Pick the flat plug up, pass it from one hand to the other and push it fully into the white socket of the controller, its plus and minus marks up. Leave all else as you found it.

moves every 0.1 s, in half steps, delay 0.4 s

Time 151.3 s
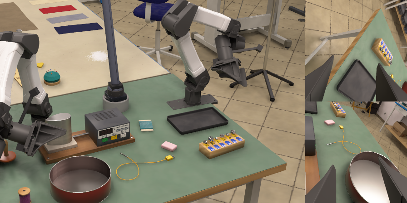C529 R441711579594534499518448417075 L593712680523571433449450430075

hold
L498500496500504500500
L495500491502510498500
L493498485507520493500
L492498479509530489500
L485498472512542483500
L475496465514552479500
L470494461514558475500
L470496459515562471500
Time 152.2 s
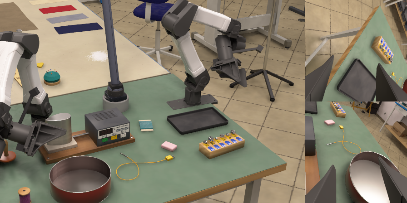C529 R441711579594534499518448417075 L592712679521571433444452432075

L468498461513564471500
L463498462513566471500
L461498464511566471500
L459498466509566471500
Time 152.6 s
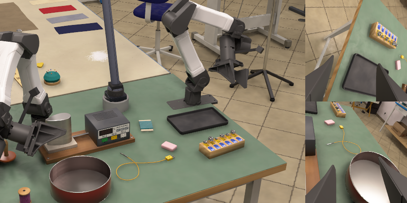C529 R441711579594534499518448417075 L588712673509575434421465450075

L461498466507566471500
L465498465505564470500
L467498463505564470500
L469500463503566472500
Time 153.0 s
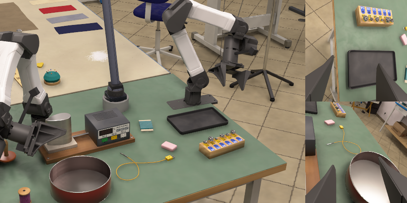C529 R441711579594534499518448417075 L582711665497579438402485485075

L472500461502566474500
L470500461500566474500
L470498461499566472500
L469498463497566470500
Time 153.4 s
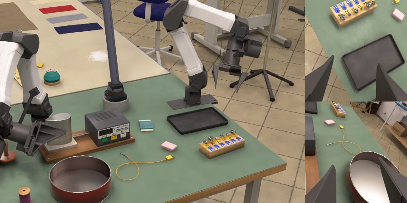C529 R441711579594534499518448417075 L574711658488582444404503526075

L469502463495566471500
L471504465495564471495
L473508465495564473500
L475508467493562473500
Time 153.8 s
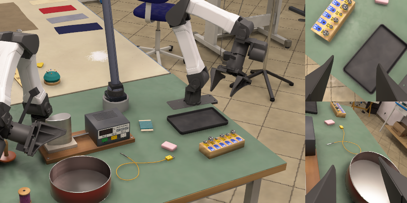C529 R441711579594534499518448417075 L568710650479584451424518563075

L473510467492562475500
L473510467492562475495
L473510465492564475500
L475510465490564475500
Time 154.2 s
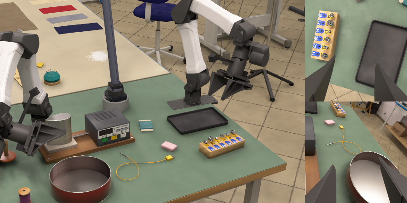C529 R441711579594534499518448417075 L563711643475587457460531586070

L475510465490564477500
L475510465490564479496
L473510465488562479500
L473510465488562479497
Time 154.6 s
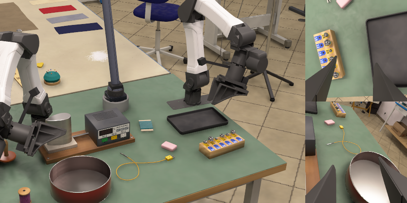C529 R441711579594534499518448417075 L557713636473589463501539592065

L473510465488562479500
L475512463488564479500
L475512463488562479500
L475510465488562481495
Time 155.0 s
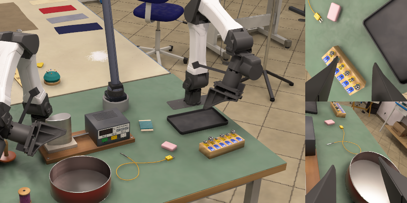C529 R441711579594534499518448417075 L552715629471590468542542580061

L475510465488562481500
L475512465488562483500
L473512463488562483500
L473512463486562483495
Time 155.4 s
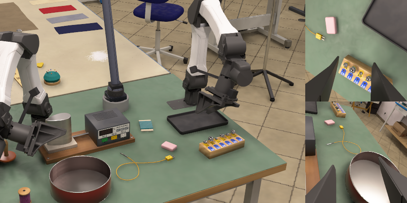C529 R441711579594534499518448417075 L547717623471592472575540553058

L473510463486564483500
L475510463486564483500
L474512461486564483500
L473512463485562485495
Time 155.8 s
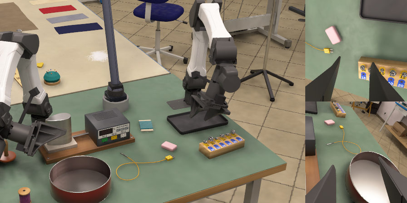C529 R441711579594534499518448417075 L542719616471593476593533516053

L473510463487562485500
L473510463485562485500
L473512463485560485500
L473516467487558487494
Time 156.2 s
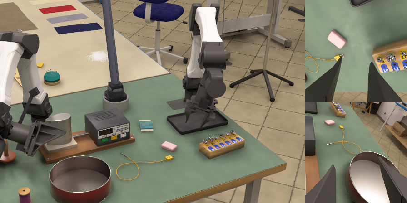C529 R441711579594534499518448417075 L538721609472594478594522474048

L475526469489550489500
L476536476491540491500
L480542480495528493500
L483544486496518496497
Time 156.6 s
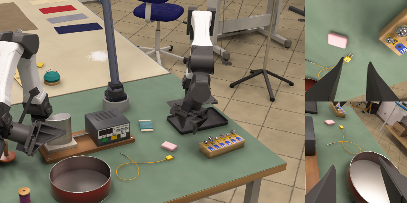C529 R441711579594534499518448417075 L532723603473594480578509438043

L487540491
L492532497502502498500
L496520500
L498512500
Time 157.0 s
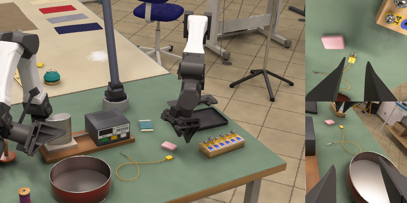C529 R441711579594534499518448417075 L528729598473595481559501419037

hold
hold
L498504502500500500500
L494496499496502504500
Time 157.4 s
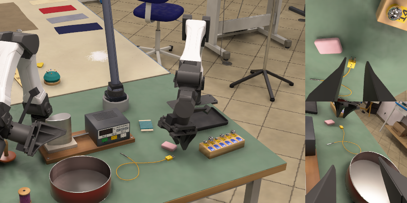C529 R441711579594534499518448417075 L526734596473595482556500417034

L490488497491504507500
L480482496489504511500
L476482496487504513500
L478488494487504511500
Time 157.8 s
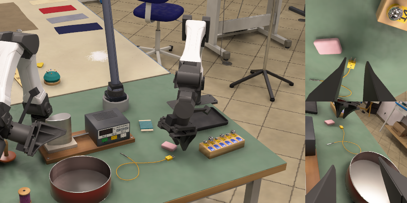C529 R441711579594534499518448417075 L526734596473595482556500417034

L480496494489502509500
L484506494
L490512497500500504500
L494510499
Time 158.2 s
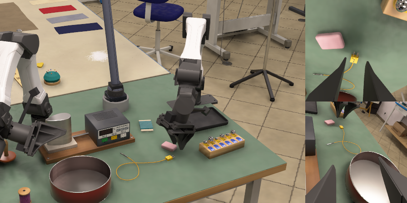C529 R441711579594534499518448417075 L523732596467591476554498416034

hold
hold
hold
L496510500500500500500
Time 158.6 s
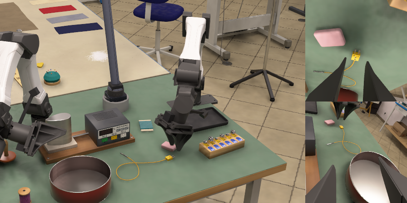C529 R441711579594534499518448417075 L522733595464590474554497416034

L494514497
L492520495498502500500
L490524495
L490528495
L490528495500500500500
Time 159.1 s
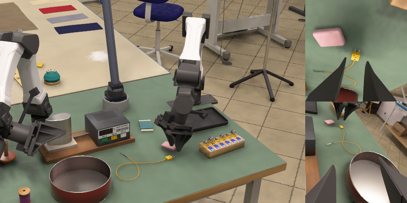C529 R441711579594534499518448417075 L521734594464589473554497416034

L492526495
L494522495
L496516496
L496514498
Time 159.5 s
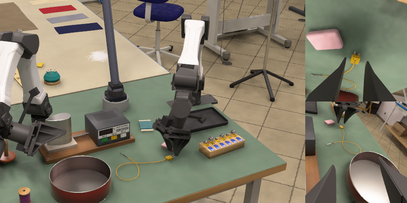C529 R441711579594534499518448417075 L520737593463589473553496415034

hold
hold
L498506500500500498466
hold
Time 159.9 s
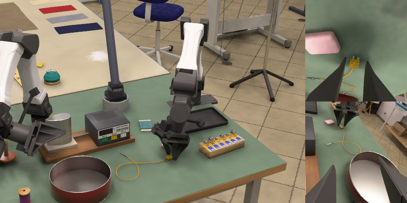C529 R441711579594534499518448417075 L519740592463589472553496416034

L498506502
L500506502
hold
hold
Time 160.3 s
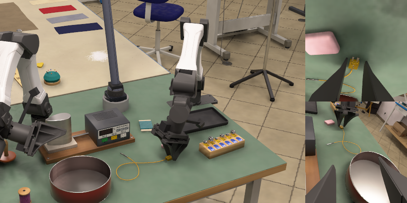C529 R441711579594534499518448417075 L518741592464589472553495416019

R510498501502496502500 L498494500500500500500
R524494500505492507493 L498480498498500502500
R542492500511486513500 L492466499
R560488500518482518489 L486452499497500506500
R580486500526478525500 L479436492493498511500
R596484501531474531492 L463426488490496519500
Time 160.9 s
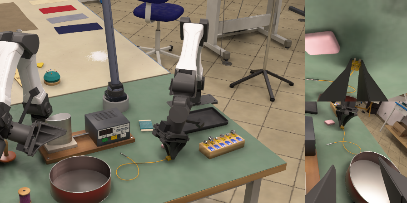C529 R442711579594534499519448416075 L519740592464589472554495416015

R610482503531474537500 L447420485487494527500
R616480503528478541491 L437422484487494535500
R616482507524482542500 L435434486486496537500
R612484509520484540494 L441446488489498533500
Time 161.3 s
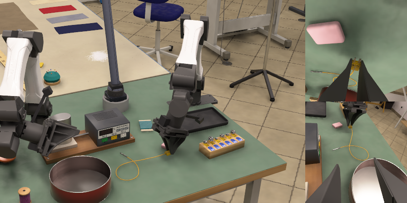C529 R452710579589543514532461414060 L517734592461588471554496416015

R602492510513488535500 L454460494494500526500
R589500511507492529496 L468472497496502518500
R569508511504496520500 L482484500
R551512509503498512500
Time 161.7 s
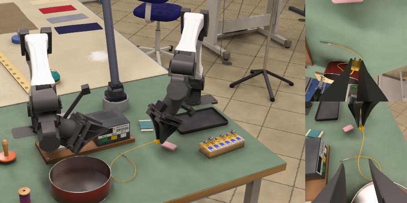C529 R473706579573559535551487415043 L507721589447576463558500418015

R531510511
R517508512
hold
hold
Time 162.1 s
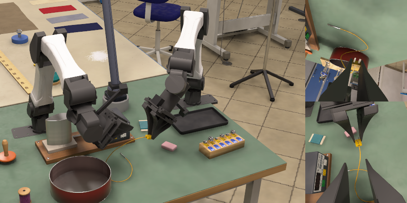C529 R490705580559569542557502418033 L501716588438568461557505418015

hold
R504508504500498500500
R507514507502496498500
R511524507504496496500
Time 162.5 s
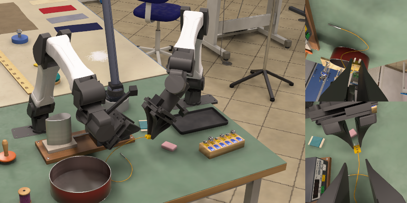C529 R495706582557570543557504418033 L501716588438568461557505418015

R513530509504494496500
R515536511505494494500
R517536514505492494500
R519536514507494495500
R519532514505494494500
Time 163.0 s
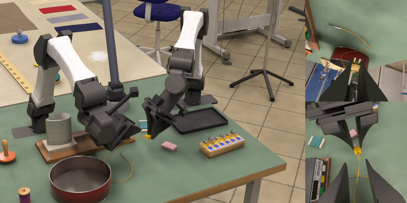C529 R496708583558569544558504419033 L501716588438568461557505418015

R517528516504496496500
R517524516504498498500
R517520516
R515518513
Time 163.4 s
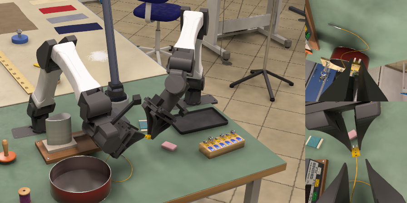C529 R499714585558566548561504421033 L501716588438568461557505418015

R511516511
R507512509
R505508507
R504506504
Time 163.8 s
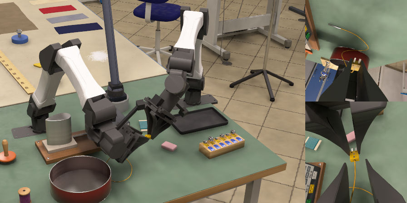C529 R502719587558564550563504422033 L501716588438568461557505418015

hold
hold
R501498506502500498500
R501494508502500496500
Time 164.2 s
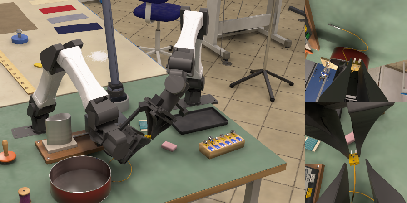C529 R503720588558564550563504422033 L501716588438568461557505418015

R501494508503500494500
R501492508503500494500
R503492508
hold
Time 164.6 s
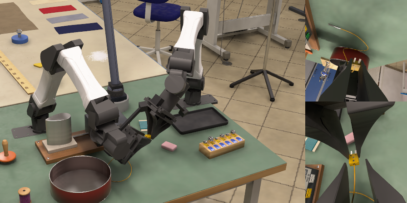C529 R503720588559564550563504422033 L501716588438568461557505418015

R502494502500500498467
hold
hold
hold
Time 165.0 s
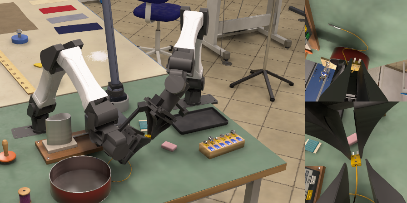C529 R503720589560561551563504422033 L501716588438568461557505418015

hold
hold
L496490500498500502517
hold
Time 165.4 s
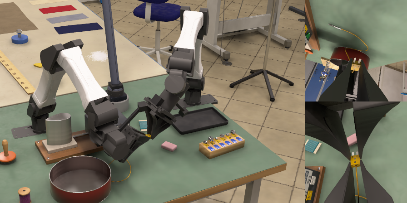C529 R503720589560561551562504422015 L501716588438568461557505418015

hold
hold
L500490500
L510486501
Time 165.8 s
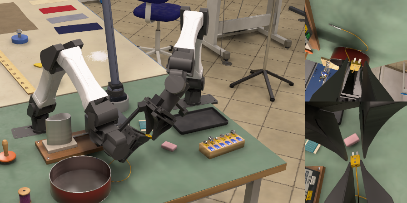C529 R503720589560561551563504422015 L501716588438568461557506418032

L516482506
L523480510498500500503
R502494502498500498500 L533480517498504500511
R500494502496498500500 L542484526496514502500
R498498502494496501500 L551492531492524503515
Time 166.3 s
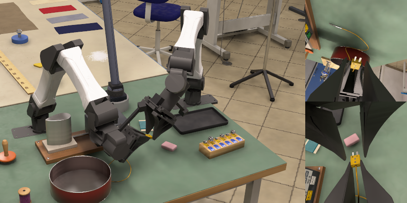C529 R503720589560561551563504422015 L502715588438568461557505418032

R496500504489492505500 L557504536487532507500
R495504506481486510500 L557514534483534508512
R491508507474480516500 L553522531481532512500
R487512509468474519500 L542520524481526512505
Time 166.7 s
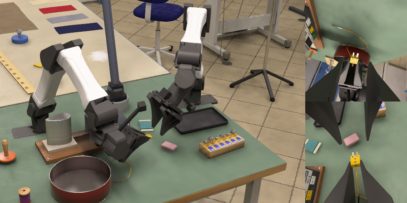C529 R503720589560562551563503422015 L508712591436567462553503415054

R483514508464468521500 L528514519485518511500
R481514510462464522500 L517506512489510507500
R481516510461462524500
R481516510463462525500
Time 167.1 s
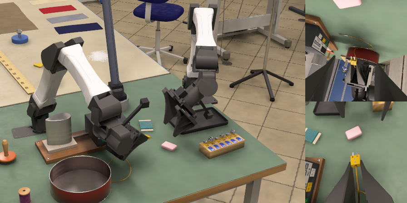C529 R502721591550572548570499429015 L518715596425559470535496406075

R483518508466462523500
R483522508470466521500
R487532507476470518500
R490536503483478512500
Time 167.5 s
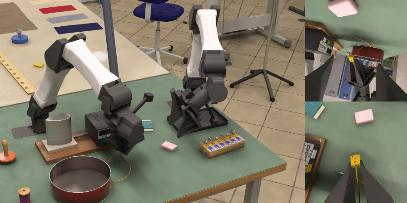C529 R498724593528589537585496447015 L521717598421554471529492405075

R494538501489486507500
R496532502
R498526502
R498518502500498502500
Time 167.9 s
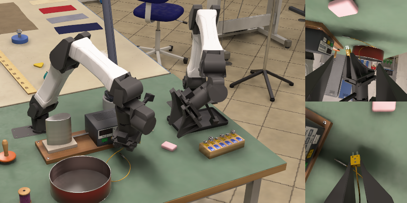C529 R495728594510597524594499466015 L521717598421554471529492405075

hold
hold
hold
hold
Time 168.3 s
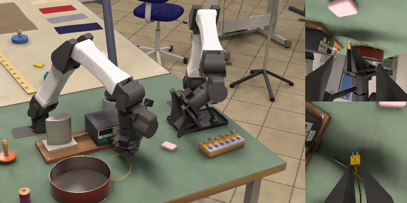C529 R495733594507597521595499470015 L521717598421554471529492405075

R500508502
hold
hold
R498504500498500500509
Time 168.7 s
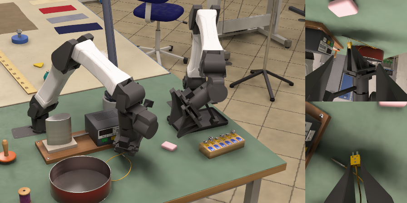C529 R495733594507597521595499470015 L521717598421554471529492405075

R500504500
R502508502496500500500
R500514500494500497500
R498518500492500497500
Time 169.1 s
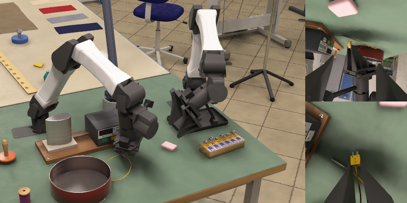C529 R495734594507597521595499470015 L521717598421554471529492405075

R498516500490502497500
R500514496486502501500
R501512494480500502500
R499510492475500506500
